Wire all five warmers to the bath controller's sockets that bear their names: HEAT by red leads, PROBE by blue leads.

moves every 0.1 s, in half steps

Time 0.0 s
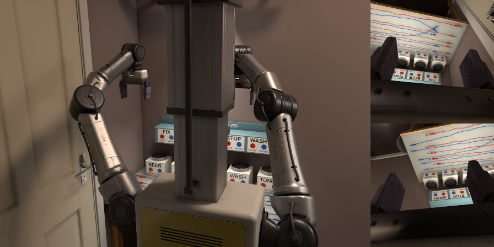C514 R551559565500600500406500534094e567549493 L449557585500600500406500534094e417549520

hold
R500496500 L500496500
R500488500e500488500 L500488500e500488500
R500478500e502474499 L500478500e498476501
R500466500e501462497 L500466500e497464499
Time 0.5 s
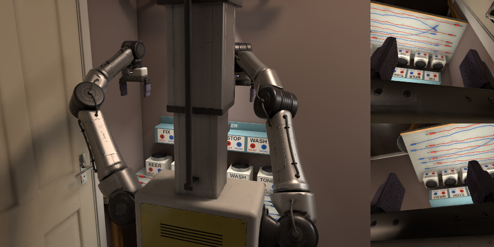C514 R551556565500600500406500534094e567547493 L449554585500600500406500534094e418547520

R500456500e499462503 L500458500e500458500
R500446500e494464507 L500448500e507454502
R501450502e494464507 L500448500e507454502
R501456502e497460503 L500454500e503456501
R500458500e500458500 L500458500e500458500
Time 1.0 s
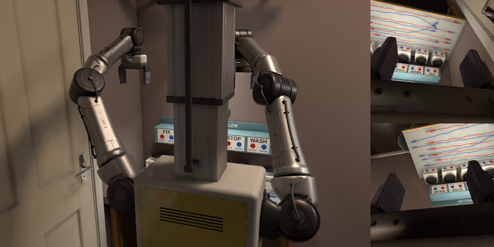C514 R551543565500600500406500534094e566537494 L449541585500600500406500534094e418535520

R500458500e500458500 L500458500e500458500
R500456500e498458501 L500456500e500458500
R500460500e500456500 L500460500e500458500
R500458500e500458500 L500458500e500458500
R500460500e502458499 L500460500e500458500
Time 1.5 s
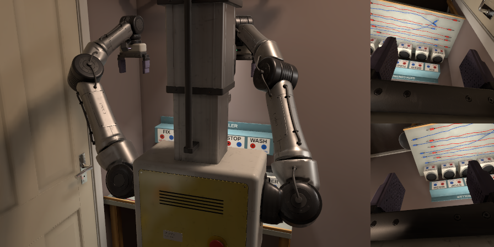C514 R551532565500600500406500534094e566526494 L449530584500600500406500534094e418524520

R498458501e500458500 L501458502e500458500
R500458500e500456500 L500458500e500458500
R500458500e500456500 L500458500e500458500
R500460500e502456499 L500460500e498458501
R500458500e502456499 L500460500e498458501
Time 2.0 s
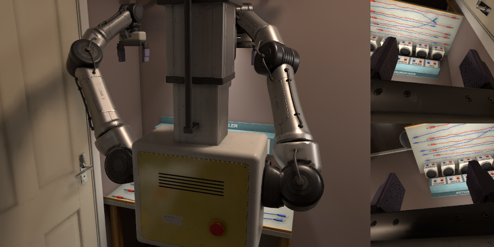C514 R551521565500600500406500534094e566514494 L449519585500600500406500534094e418513520

R500456500e500456500 L500458500e500458500
R500456500e500458500 L500456500e500456500
R500460500e502456499 L500458500e500458500
R500466500e506452493 L500466500e496460500
R500476500e507456491 L500476500e491468499
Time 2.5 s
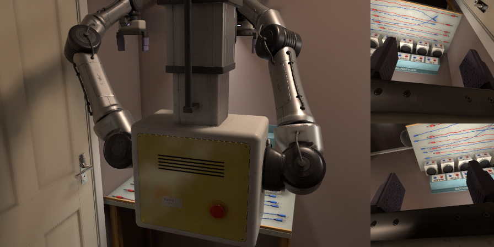C514 R551511565500600500406500534094e566503494 L449509585500600500406500534094e418502520

R500488500e504476494 L500488500e496482500
hold
hold
hold
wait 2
L497498499
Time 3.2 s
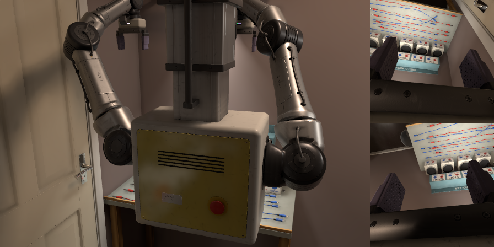C514 R551510565500600500406500534094e567500493 L449508585500600500406500534094e417500520

L496498495
L489496489
L485496482502498499500
L478494476504498499500e478494470
L474494471504498499500e473492463
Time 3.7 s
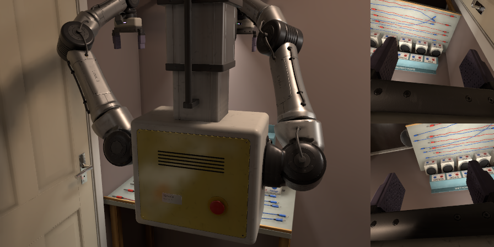C514 R551510565500600500406500534094e567500493 L445507580501600502406500533094e414500516

L468494465503496497500e468496459
L463498458503496497500e462502455
L461502453503496497500e457504448
L458508450502496495500e452508445
L450518451502494493500e447516443
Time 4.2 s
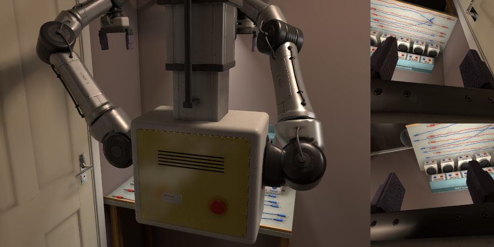C514 R551510565500600500406500534094e567499493 L436507570504600505405502530094e403500503

L444530453502492493500e442526443
L433548459502488493500e437538445
L423576476502484493500e429554452
L413610496500478496500e424574467
L414640515499474498500e425590483
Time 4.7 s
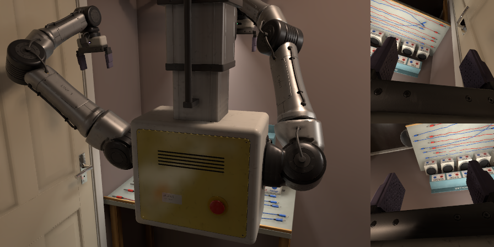C514 R551510565500600500406500534094e567499493 L415528563509599507401508515094e385513490

L426662530499474498500e432600500
L446672539500478500500e443602513
L469676542499484503500e453604524
L493674539501490504500e465602532
L517664534e473602536
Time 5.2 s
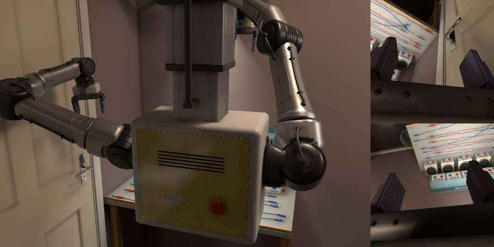C514 R551510565500600500406500534094e567500493 L406573572507599509400507500094e371540494

L539654530505502502500e482596539
L557638526507508502500e493588543
L569620519506510500500e502574544
L576602514507512497500e505568543
L576586508507514497500e509560541
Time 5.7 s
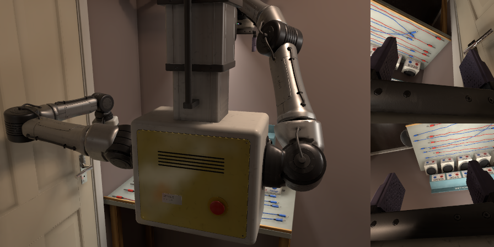C514 R551510565500600500406500534094e567500493 L423606578509599514401507509094e369562505

L574570504507514497500e512550538
L567556503507512497500
L558542500507510497500
L546530498505508496500
L533520498503506497500
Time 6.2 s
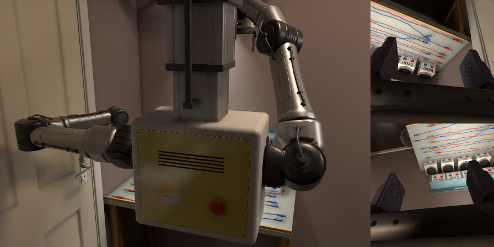C514 R551510565500600500406500534094e567500493 L438618578513597518402509518094e372573513

L517510500502504499500
L506504500
hold
hold
hold
B503500501
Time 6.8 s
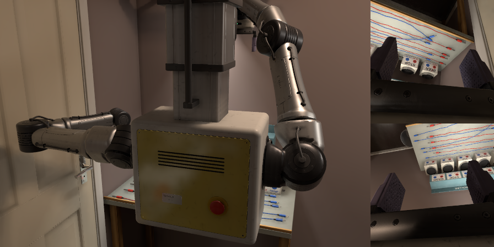C514 R551510565500600500406500534094e567500493 L439619578513597519402509520094e373574514

B509500503
B518500506
B528499509
B537499513
B544499515
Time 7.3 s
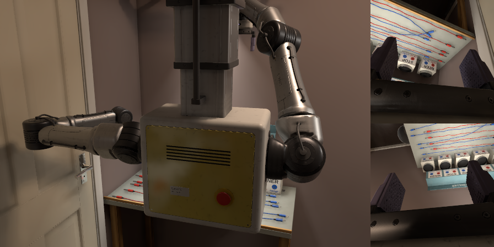C514 R552510578500600500405500531094e570500505 L440619588512597519402509517094e375574521

B551498517
B557497520
B562496522
B567494523
B570493523
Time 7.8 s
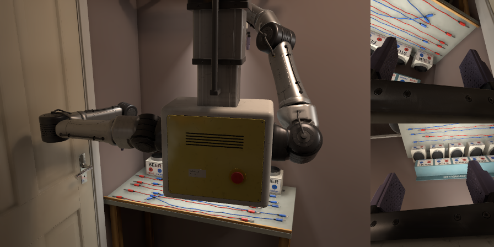C514 R554510611500600500403500524094e577500537 L441619612511597520401509509094e381574539

B571492524
B572491525
B571490525
B570488524
B567487523
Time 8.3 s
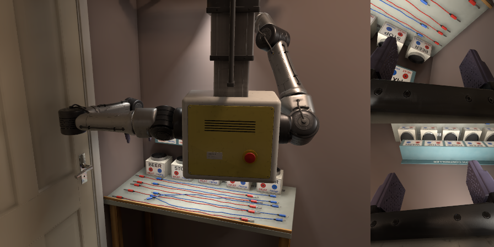C514 R556510645500600500401500516094e585500577 L443619637509597521400509501094e390574561

B563487522
B558487521
B552487519
B546488516
B538490513
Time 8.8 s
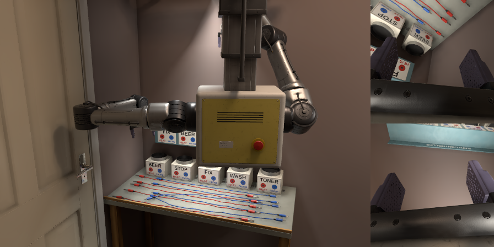C514 R557510674500600500400500509094e591500609 L446619658508597522401509494094e398574579

B530492511
B522494508
B514496505
hold
hold
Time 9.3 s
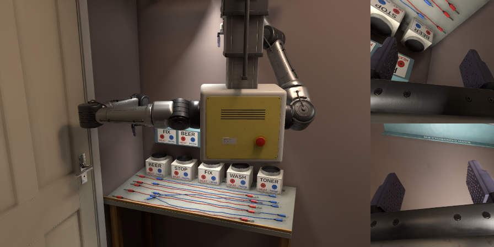C514 R558510684500600500400500507094e593500620 L447619665507597522401509491094e401574585

hold
hold
hold
hold
R499500498
R497504486 L501506504500498500500
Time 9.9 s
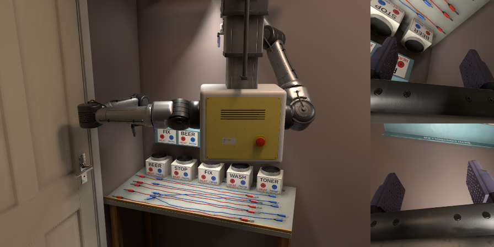C514 R558510684500600500400500507094e593500620 L447619665507597522401509491094e401574585

R493510475500504500460e533476479 L503512507499494498460
R495528463502510499460e558468472 L507524514501490497460
R504552458504516500460e581470472 L508534521501486497460
R515582460504524500500e597482481 L509542524500482496500
R527606469506532500460e603498496 L510546526500480496500
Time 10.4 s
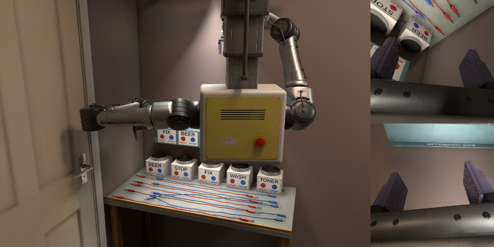C514 R558521675500600503402500518081e610493613 L448626669507597523402511481088e402579589

R531620475506536500460e591506502 L510546528501480497460
R535624479506536500460e579516507 L510548528503480497460
R537626480506538500460e563514504 L510546528502478495460
R537624480508538499467e554516508 L510546528500478496460
R537624480508538499500e545518511 L510546528500480496500
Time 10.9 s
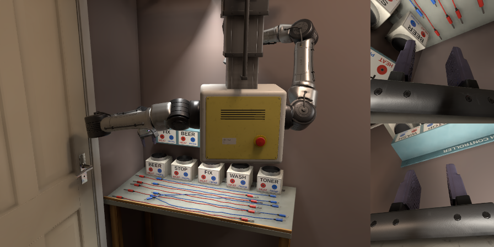C514 R566550670502600509411498546040e629496615 L451637676506597525408515465048e406589596

R538626482508538499500e539526518 L510548528500480496500
R537626480506538500500e527526522 L510546528502480495500
R537624480506538500500e523528528 L511546530503480497500
R538624482508538499500e522538537 L510546528501480497500
R538624482508538499500e532560550 L510548528500478496500
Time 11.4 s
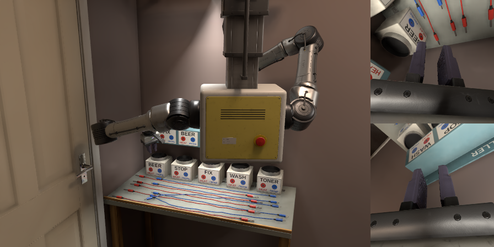C514 R577586665508599515435494575021e636504621 L454651684505596527417519447021e410599602

R539624479508538499500e543582559 L510548528502478495500
R537624480508538499500e545596562 L510546528502480495500
R538624482508538499500e539604560 L510546528501480497500
R538624482509540501500e537612554 L509546529501480497500
R537624480509540501500e537620548 L510546528502480495500
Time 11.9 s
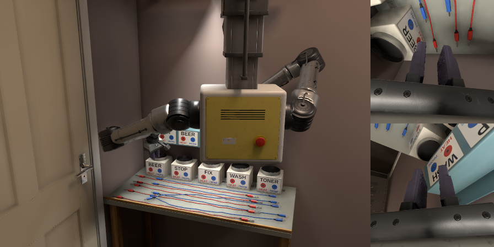C514 R587619659514597518464488592021e647529637 L457663692503596528430523433021e417609607

R537626480508538499500e536630540 L510546526502480495500
R537626480508538499500e538640528 L510546528500480496500
R540624481508538499500e532634516 L510548528500480496500
R540622481510538498500e529636504 L510546528502478495500
R537624480510538498500e526628495 L510546526501478497500e518518508
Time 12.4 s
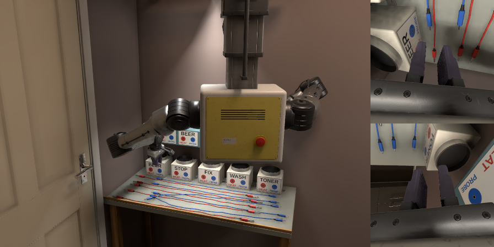C514 R596648655520596519494482598021e656564643 L459674698503595530443526422021e424617612

R537626478508538499500e528632483 L510546528501480497500e536530521
R537622480508538499500e521618477 L509546531500480496500
R535614480508534499500e511596479 L512546526500482496500
R532602482508530499500e504576482 L508538522501484497500
R521576488506522500500e501556485 L504526518501488497500
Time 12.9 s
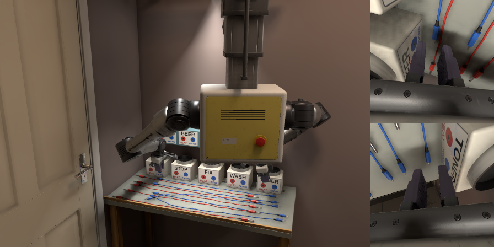C514 R606683649528594518528474592021e660592638 L462687706500595531460528413021e434625617

R514548493503514501500e500532489 L502516512501492497500
R507522497501508502500 L502508506502496499500
hold
hold
hold
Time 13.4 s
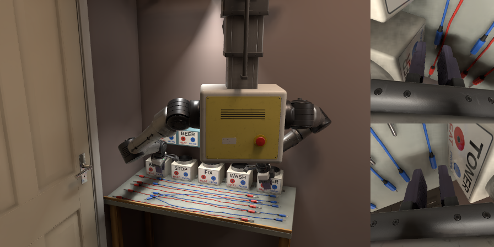C514 R608689648529594517535473590021e660596637 L462689707500595532463529412021e436626618

hold
hold
R506514500502498506500 L497516499497498497500
R513530501502496512500 L496532500495498493500
R523548500503496520500e543532456 L497550499495496491500
R529556502504494522500e550540445 L498558501495496491500
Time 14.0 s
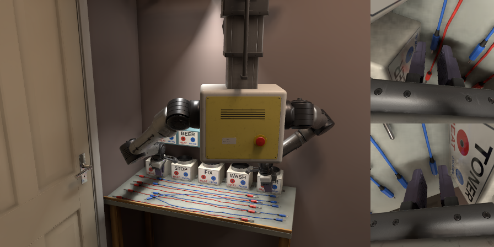C514 R610695648521596519535474590021e665600632 L462695707503596529466528410021e438628619

R524552502504496518500 L499550503495498493500
R513540506503498509494 L501534504497500497494
R502522506 L500516504500500500500
R499510503 L498508501
R498504494 L497504491
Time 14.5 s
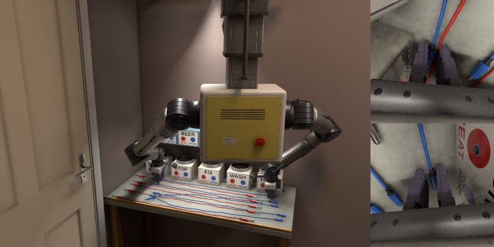C514 R614703649513597522536475590015e668605627 L462703708506596527467528410016e443630621

R495502487498500501500 L494504483
R493502481493500498500 L492504479495500504500
R495502481488502496504 L492506479488498509503
R498502488478502491500 L496504489482498515500
R500502496470502488500 L498504494477498519500
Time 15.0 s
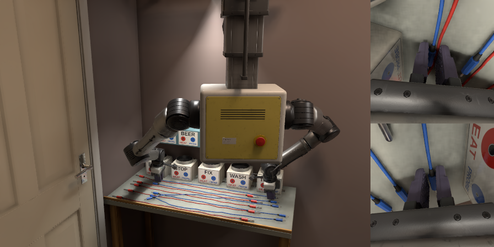C514 R613703646515598516536480591014e667605628 L460704705502597523467522408015e442630621

R499502496471502490500 L501504497478498517500
R499500496478502493500e476492522 L501502497483498513500
L501502497490500508500
R500500500
hold
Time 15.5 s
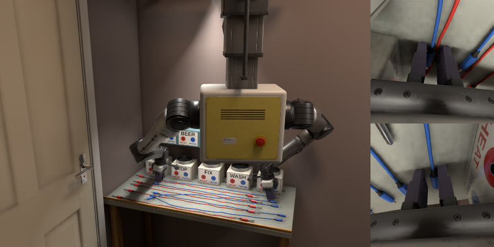C514 R613703646521598498536494593019e662603633 L460704705490599508466505406019e447629626

R500500500500502500481 L500500500500500500481
hold
hold
hold
hold
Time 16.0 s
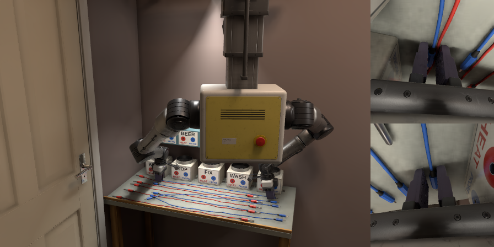C514 R613703646521598497537494593017e662604633 L460704705490599508466505406016e448629626

hold
hold
hold
hold
hold
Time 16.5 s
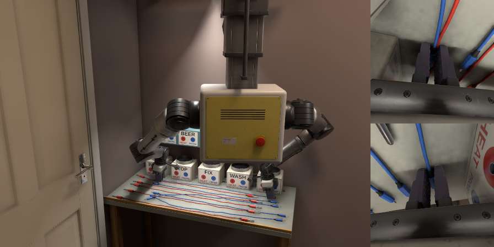C514 R613703646521598497537494593011e662604633 L460704705490599509466505406011e448629626

hold
R495494498 L502494493
R488486496499498498500 L506486487
R474474493500496500500 L511472479500502500500
R461466493500494500500 L514460474500506500500
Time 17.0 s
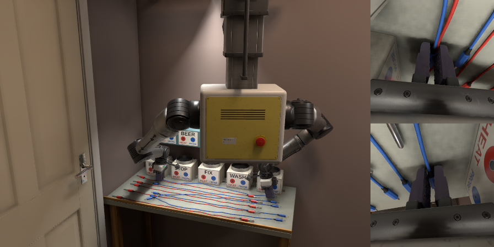C514 R611702645522598497536494593011e661603634 L461702703490599509466505406011e444629624

R444466499500484500500 L514450475500516500500
R431472509497470499500 L514444480500528500500
R420478519497458499500 L512436491500542500500e462468495
R414484528497450499500e421488545 L512434498498550501500e467462502
R409488532498444501500e415486542 L511432500498554501500
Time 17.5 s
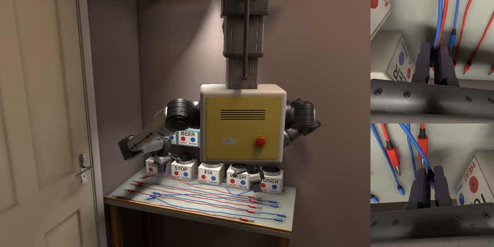C514 R592694648522597503507496600011e647600642 L465686698492599511440504420011e434622621

R410488534498444501500 L511434500499556503500
R409488532497444499500 L511434500499558503500
R409488532497444499500 L511434500499556503500
R409488532498442501500 L509434501498556501500
R409488532498442501500 L509434501498556501500
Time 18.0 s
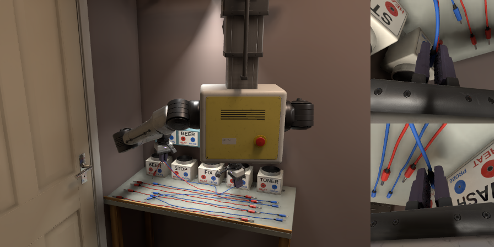C514 R568691656519598511457498590011e625597650 L468668698497599513409502460011e428613621

R409488532498444501500 L511434500498556501500
R407488532498444501500 L511432500499556503500
R409488530500444500500 L511432500499556503500
R411490529499444498500 L511434502498556501500
R423498533497450499500 L514440508500552500500
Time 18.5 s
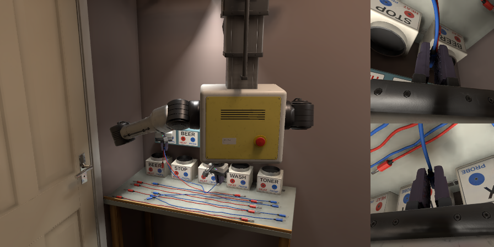C514 R544688665512598518418500557010e605595652 L471651698502599513400501510011e426606623

R437506538498456501500 L514446516500546500500
R464518541500470500500 L519462529501532502500
R486526542500482500500 L518476538499520503500
R500526534500492500500e496532489 L518488536500510500500
R507522523e505532490 L512496527
